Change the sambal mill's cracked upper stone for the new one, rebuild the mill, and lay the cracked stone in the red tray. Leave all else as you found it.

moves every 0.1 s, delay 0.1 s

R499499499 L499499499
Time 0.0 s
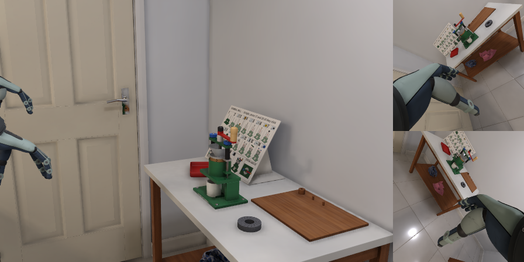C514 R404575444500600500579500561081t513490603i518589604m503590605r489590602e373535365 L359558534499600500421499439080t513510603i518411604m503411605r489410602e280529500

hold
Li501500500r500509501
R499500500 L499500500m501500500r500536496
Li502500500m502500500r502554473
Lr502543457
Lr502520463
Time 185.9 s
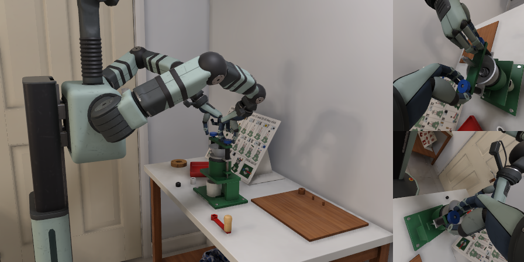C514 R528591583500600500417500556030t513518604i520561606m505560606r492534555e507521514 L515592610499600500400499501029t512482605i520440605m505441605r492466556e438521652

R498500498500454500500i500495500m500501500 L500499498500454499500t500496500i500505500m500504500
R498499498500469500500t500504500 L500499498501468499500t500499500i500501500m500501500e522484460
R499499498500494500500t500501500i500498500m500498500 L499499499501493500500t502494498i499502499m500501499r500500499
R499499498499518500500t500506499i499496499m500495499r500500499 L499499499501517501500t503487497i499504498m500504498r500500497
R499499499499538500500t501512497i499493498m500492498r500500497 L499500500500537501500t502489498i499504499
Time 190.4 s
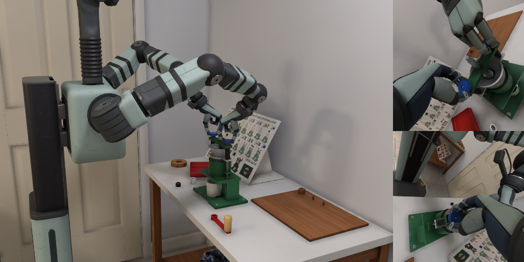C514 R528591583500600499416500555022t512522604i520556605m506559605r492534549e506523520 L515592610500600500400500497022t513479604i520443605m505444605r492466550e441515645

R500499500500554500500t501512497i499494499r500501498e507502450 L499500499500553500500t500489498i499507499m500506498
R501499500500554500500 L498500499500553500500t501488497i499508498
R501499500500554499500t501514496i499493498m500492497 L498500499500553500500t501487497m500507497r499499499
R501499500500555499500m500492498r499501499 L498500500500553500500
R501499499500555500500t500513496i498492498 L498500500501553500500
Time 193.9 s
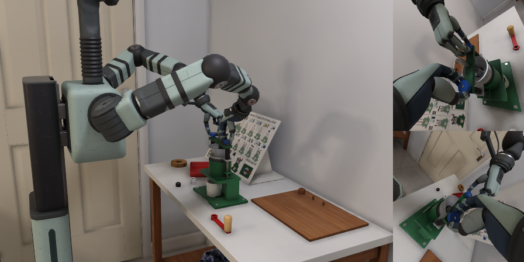C514 R528591583499600499461500592022t514523604i520556605m505558605r492534550e509523503 L515592610500600500414500551021t512479604i520444605m505445605r492466551e435519652

R500499499500554500500r500501498 L498500499501553500500t501487497i499508498m500506498r500500498
R500499499500554500500 L498500499500553500500r500499498
R500499499500554499500 L498500499501553501500i499509498
R500500499499554499500e492485531 L497500499501552501500
R501500499499552500500r500501499 L497500499501550501500r499499499
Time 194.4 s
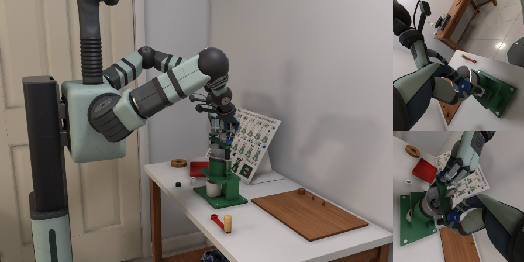C514 R528591583499600500554500584022t514523604i520557605m505558605r492535548e507518497 L515592610500600500493500600021t511478604i520443606m505445605r492465548e446521645

R501499499499544500500t499510497 L498499500500542500500
R500499499500531499500t499508498i499496499m500495498 L498499500500529500500t502490498i499506498m500505498
R500499498500507499500t499503500i500499500m500499500 L498499500501506500500t501497499i500502499m500502499r501500500
R500499498500484500500t500501500i500501500m500501500r500499501 L498500500501483501500t500501500i500499500m500499500r501501501
R500500498499464500500t500501500m500502500 L498500500500464500500
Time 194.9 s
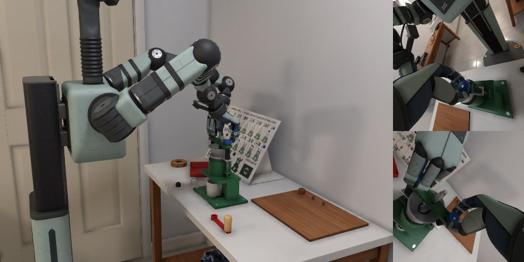C514 R528591584500600500587500549024t515521604i521556605m506557605r492536547e503513512 L515592610500600500539500592022t510479604i520443605m505444605r492464547e458522630

R499500499500452500500t499500499i500501500e515520458 L498500500500452500500t501501500i500499500
R499499499501446500500i500501500m500502500 L498499500500447500500i500499500m500499500
R499499499501445501500t499498500i500503500m500503500 L499499500500447500500t501502500i500497500m500497500e466507537
R499499500501444500500t499493500i500507500m500506500r500500502 L499498500500447500500t501506500i500493500m500493499r500500502
R499499500501444500500i499507500m500506500r500499505 L498499500500447500500t501507500i500493500m500492499r500501504
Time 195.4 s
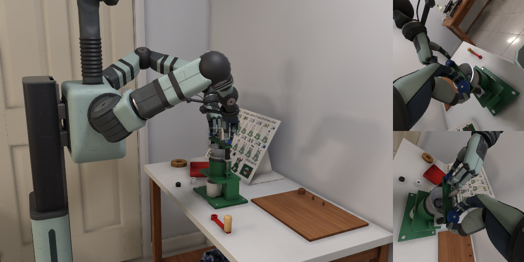C514 R528591583499600499518501598029t514520604i521561606m506561605r492535548e508520495 L515592610500600500455500589028t511481604i520440606m505441605r492465548e442522649

R499499499501445500500t499495500i499504500m500504500 L499498500500448499500t501505500m500495500r500501505
R499500499501446501500t499503501i499497500m500497500r500499506 L499499500500448499500t501496500i500504499m500502500r500500505
R499500499501446501500t499506501i500491500m500493500r500500504 L500499499499448499500t501493500m500508500e507490489
R499500499501446500500m500495500 L500499499499447500500t501494500i500505500m500510500
R499500499501446500500t500506500m500495500 L500499499500447500500t500496500i500504500m500505500
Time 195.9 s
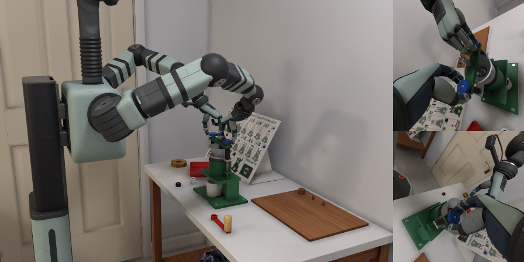C514 R528591583500600500427500569030t513518605i520560606m506561605r492534555e509522509 L515592610500600500401500515029t512482604i520439605m505440605r492466555e436519652

R499499498500448500500t500502500m500499500 L499499499501449499500t500497500i500504500m500503500
R498499497500457500500t500505498i500496499m500498499r500500499 L499498498501458499500t500497500i500504500m500499500
R498499497500471500500t501510497i499494498m500495498r500500497 L500498498500471499500i500501500m500502500e521497470
R499499498500494500500t501512496i499493498m500494498 L500499498500494500500t502492498i499502499m500504498r500500499
R499499499499517500500t501508498i499497499m500496499 L499500499500516501500t503486496i499505498m499507497r500500497
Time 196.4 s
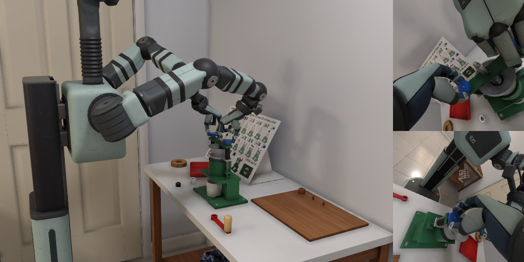C514 R528591583500600500400500503022t513523604i520557605m505559605r492534554e503527533 L515592610501600500415500447024t511480604i520443605m506443605r492466555e448511633

R498499500499537500500t501509498i500496500m500495499r500500498 L499500499500535501500
R498499500500548500500r500500498 L499499499500546500500t501489497i499506499m500506499
R499499499500553500500r500500498 L499499499500551500500t500492498i500505499m500504499r499500498e473522541
R499499499500554500500e512501445 L500500498500553500500r499500498
R500499500500554499500t500509498r500500498 L499500498500553500500t500492498r500500498
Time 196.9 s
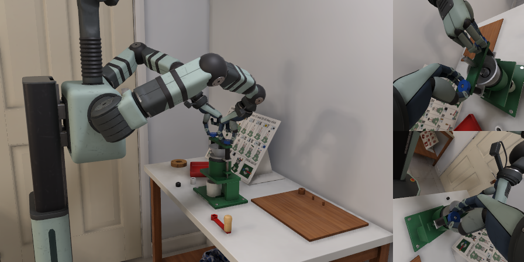C514 R528591583499600500429500570022t513523604i521556606m506559605r492534551e508522514 L515592610499600500401499516022t512478604i520443605m505444605r492466551e438517649

R500499499500553499500t500511497m499494498 L499500499500553500500r500499498
R500499499500554500500t500512497i499495499r500501498e501502470 L499500499500553500500t500491498m501505499r500499498
R501499500500554500500t500513496i498494498m499493497r500501498 L498500499500553500500t500489497i499505499r500499498
R501499500499554500500 L498500499500553500500t500488497i499506499m500506498r500499498
R501499499499554499500t500514496i499493498m500492498r500501499 L498500499500552500500t501487497i499507499m500507498
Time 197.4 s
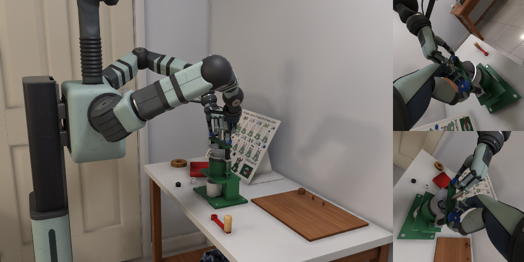C514 R527591583499600500519500598021t513523604i520556605m505558605r492535548e509523494 L515592610500600500457500590021t511478604i520443605m505444605r491465548e439522651

R501499499499554499500e492485530 L498500499500552500500
R502499499500553499500 L498499499501551500500
R502499499500544499500 L498499499501542500500
R501499499499532499500 L497499499501530500500
R501499498499518500500 L497499499501516501500t500492498i499504499m500505498
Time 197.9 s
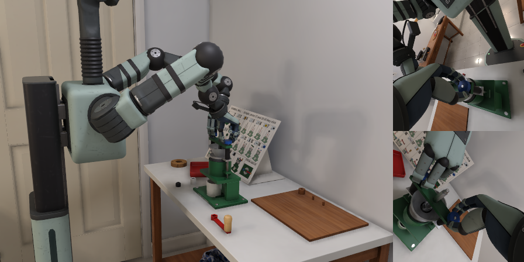C514 R527591584500600501587500549021t514523604i521556605m506557605r492536547e504515509 L515592610501600500539500592021t511478604i520443605m505444605r491464547e456522632

Lt501490498i499505499m500506498
Lt501489497
L498499500500499500500t502487496i499506498m500507497
R501499498499498500500t499511497i499495499m500495498 L498499500500498500500t501490498i499505499m500505498
R500499499500489500500t500504499i500498499m500498499 L499499499500489500500t500497500i500502500m500502500
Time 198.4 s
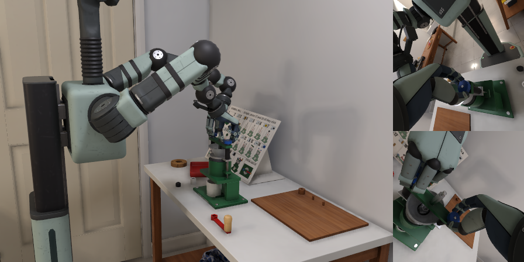C514 R528591584500600500592500540021t514522604i521555605m506557605r492536547e503514514 L515592610500600500548500588021t510478604i520443605m505444605r491464547e459522628

R499499499500478500500t500499500i500501500m500501500 L499499499500477500500t500501500i500499500m500499500
R499500499500463500500e514514463 L499500499500463500500
R499500499500451500500t499499500i500501500m500501500 L499500499500453500500t501501500i500499500m500499500
R499500499500446500500i500501500m500501500 L499500500500448500500t501501500i500499500m500499500e465507544
R499499500501445500500t499498500i500503500m500503500 L498499500500447500500t501502500i500497500m500497500
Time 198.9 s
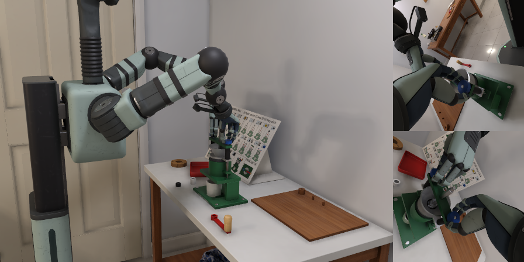C514 R528591583500600499555501584026t515520605i521558605m506559605r492536547e507518500 L515592610500600500492500600026t509481604i520442605m505442605r491464547e450521641

R499499500501444501500t499494500i499507500m500507500r500499502 L498499500500448499500t502506500i500493500m500493500r500501502
R499499499501445501500t499493500i499508500m500507500r500499504 L499498500500448499500t502506500m500493500r500502505
R500500499501446500500t499495500i499505500m500504500r500499505 L499498500500448499500m500495500r500502506
R500500499501446500500t499504500i500497500m500497500r500499506 L500499500500448499500t501496500i500503500m500503500r500501506e496495500
R499500499501446500500t499507500i500493500m500492500 L500499499500447499500t501494500i500505500m500505500
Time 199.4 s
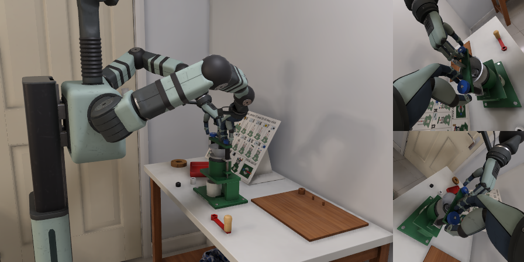C514 R528591583500600500459501591039t513514605i520566605m506566605r492534552e510523499 L515592610500600500414499551039t512487604i520435605m505435605r491466552e435522654

R499500499501447501500i500495500 L500500500499447500500t501494500i500505500m500505500
R499499499500446501500t500505500i500494500m500495500r500500501 L499499499500447500500t500495500i500505500m500506500
R499499498500448500500t500501500i500499500m500499500 L499498499500450499500t500496500i500505500m500505500
R498499498500457500500t500506499i499497499m500497499r500500499 L500498498500458499500t500496500e529490460
R498499497500470500500t501511497i499494498m500495498r500500497 L500498498500471499500t501496499i500502499m500502499
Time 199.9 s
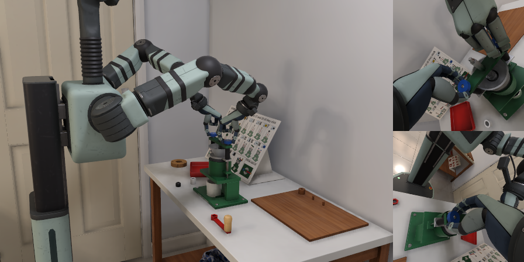C514 R528591584500600500402500520026t513521605i520559606m505559606r492534555e505525527 L515592610500600500408500462024t512480605i520443606m505443606r491466555e444514641

R498499498500494500500 L500499498500493500500t503490498i499503499m500503498r500500498
R498499499500517500500t500509498i500497500r500500498 L499500499501516501500t504485496i499505498m500506497
R498499499500537500500r500500498 L499500499500535501500r500500497
R498499500499549500500r500500498 L500500499500547500500t503485496i499507498m500506498
R498499500499554500500t500510497i499496499m499494499r500500498e515498445 L500499498500553500500r500500498e473524541
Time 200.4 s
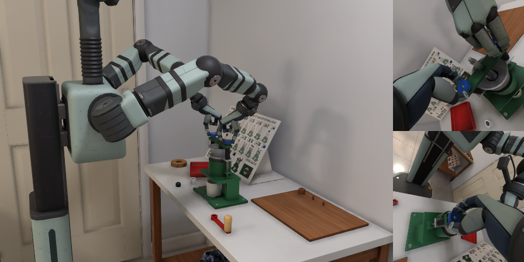C514 R528591583500600500408500538023t513522604i520557605m506558605r492534551e505524526 L515592610499600500402499478021t513478604i520443605m505445605r491466553e444514641

R499499500500554500500 L500499498500554500500r500500498
R499499499500554499500t501513497r500500498 L500500498500554500500r500500498
R499498500500554499500t501514496i500496499 L499500498500553500500
R500499500500555500500t501515496i500495499m500494498r500501498 L499499498500554500500t501485496r500499498
R500499500500555500500t501516496e499499484 L499500498500554500500
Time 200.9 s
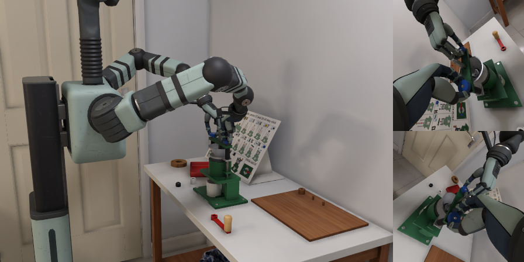C514 R527591584500600499481501598022t512522604i520556605m505557605r492534549e510524499 L515592610500600500427500568021t513478604i519443605m505445605r491466550e436523654

R500499500500555499500i499495499m500493498 L498500498500553500500
R500499500500555499500r500501499 L498500499500553500500r500499498
R500499500500555500500 L498500499500553500500
R500499500500553500500 L498499499500551500500
R500499500500544499500t501510497i499496499m500495498r500501499e489489545 L498499499501543500500
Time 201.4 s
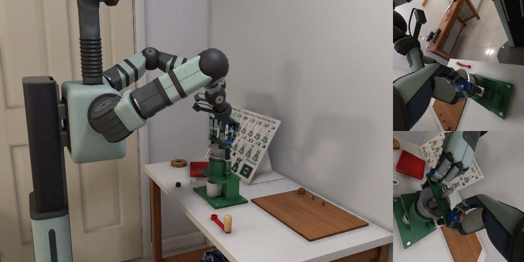C514 R527591584499600500572501570022t512523604i520556605m505557605r492535547e507519501 L515592610500600500515500599021t512478604i520443605m505445605r491464547e451522640

R500499500500530499500t501507498i499497499m500496498r500501500 L498499499501529500500t501489497i500506499m500504499
R500499499500507500500t500503500i500499500m500499500r500500501 L498499499500506501500t500496500i500502500m500502500
R499499499500484500500t500501500i500501500m500501500r500499501 L498499500500484501500t500501500i499500500m500500499
R499499499500464500500t500501500r500499500 L498500500500464500500i499499500m500499500
R499500499500451500500t499501499i500501500m500502500 L498500499500452500500t501501500
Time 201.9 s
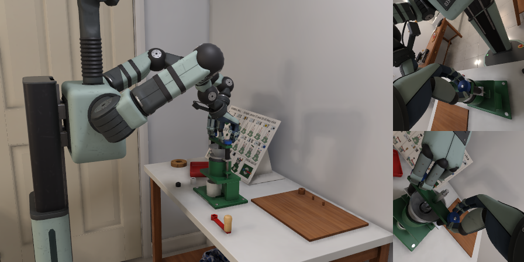C514 R528591584500600500583500556024t513520605i520557605m505558605r492535548e505516510 L515592610500600500531500595024t511480605i520442605m506444605r491464547e457522631

R499499499501445500500t499500499i500502500e513523459 L498499500500447500500i500499500m500499500e464508547
R500499499501444500500t498498499i500503500m500503500 L499499500500447500500t501502500i500497500m500497500
R500499499501443500500t499494500i500507500m500506500r500499502 L499499500500446500500t501506500i500493500m500492500r500501503
R499499499501444500500t500492500i500507500m500506500r500499504 L499499500500447499500m500492500r500501504
R499499499501445501500t500495500i500505500r500500506 L499499500500447499500i501496500r500501504
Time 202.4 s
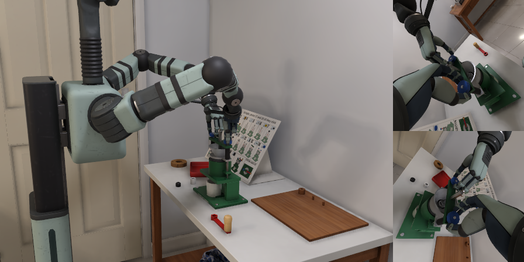C514 R528591584500600499499501600034t512517604i520562605m505563605r492535548e510524495 L515592610499600500440499580034t512484605i519437605m506438605r491465548e440524652

R499499499501446501500t500503500i500497500m500497500r500499506 L499499500500447499500t500495500i501502500m500503500r500501506e495495501
R499500499501445501500t500506500i500495500m500495500 L499498500500447499500t500493500i500506500m500507500
R499501499501445500500i500495500m500495500 L500499500500447499500i500505500m500507500
R499500498501446500500t500504500i500495500m500495500r500500501 L500499499500447500500t500495500i500505500m500505500
R499499498500448500500t500504500i500495500m500495500 L500499498500448499500t500496500i500505500m500504500
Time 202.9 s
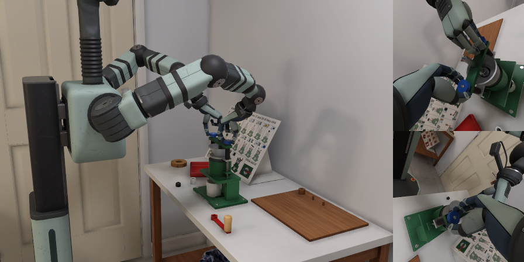C514 R528592584500600500416500554029t513519604i520560605m505560605r492533555e508523515 L515592610500600500400500497027t513481605i520440605m506441605r491466555e438520650

R498499498500456500500i500496500m500496500 L500498498500457499500t500497499i500501500m500501500e530490459
R498499497500470500500t500501500i500499499m500499499 L499499498500470499500t501491497i499502499m499503498r500500499e520492467
R499499498500494500500t500504499i499497499m500497498 L500499499500493500500t503485496i499504499m499505498r500500497e504492486
R499499499499517500500t500510498i499495499m500495498r500500498 L500499499500516501500t503486496i499506498
R499499499499537500500t500514497i499493499m500493498 L500499499500535501500t503486496i500507498m500506498
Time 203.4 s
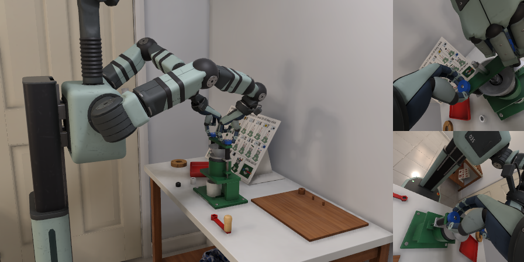C514 R528591583500600500400500509024t513521604i520557605m505558605r492533555e503527533 L515592610500600500412500452022t511478604i519443605m505444604r491466553e449512634

R499500500500549500500t501513497r500500497 L500499499500547500500r500500498
R499499500500553500500t501514496i499493498m500491497 L500499499500553500500r500500498
R499499500500554500500r500500498e515506442 L500499498500554500500t501486497r500500498
R499499500500555500500m499492498r500500498 L500499498500554500500r500500498
R500499499500554499500t501515496r500500498 L500499498500553500500e502516508
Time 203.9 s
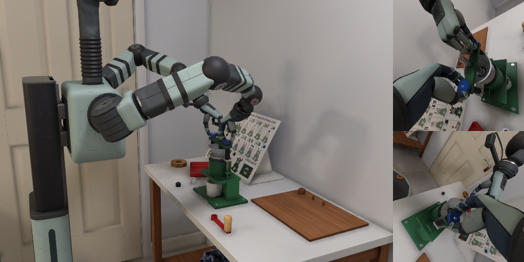C514 R527592584499600499445500583021t513522604i520555605m506556605r492534552e510524508 L515592610499600500407499535021t512478604i520443605m505444604r492466550e436519651

R500499500500555499500 L499499498500554500500m500505499r500499498
R500499500500555500500r500500498 L499500498500554500500
R500499500500555500500 L499500498500554500500
R500499500500555500500 L498500498500553500500
R500499500500555499500r500501499e494485533 L498500499500553500500t501486496r500499499
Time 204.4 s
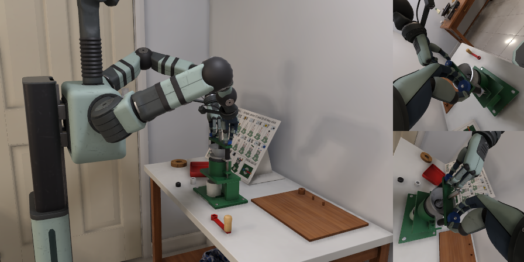C514 R527592584499600499540501592021t513522604i520555605m505557605r492534549e510524495 L515592610500600500477500597021t512478605i520443605m505445605r491465548e443522648

R500499499500553499500 L498499499500551500500
R500499499500544499500 L498499499501543501500
R500499499500530500500t501511497i499496499m500494498 L498499499501529501500t500489497i499505499m500504498
R499499499500507500500t500504499i500499499m500498499 L498499499500506500500t500497500i500502500m500501500
R499499499500484500500t499500500i500501500m500501500 L498499499500483500500t500501500i500500499m500501500
